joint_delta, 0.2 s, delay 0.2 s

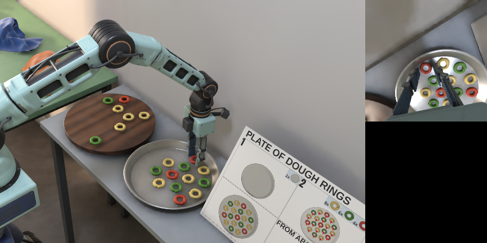R joints 14 62 0 70 -1 48 3, 630 -146 31, 0 -1 -100, -28 -96 1, 43. Torso joints 367. Base. Camera -238 -874 1110, 57 52 -64, 71 -70 6

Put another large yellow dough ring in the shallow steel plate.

R476446499528501526518504 B500500500
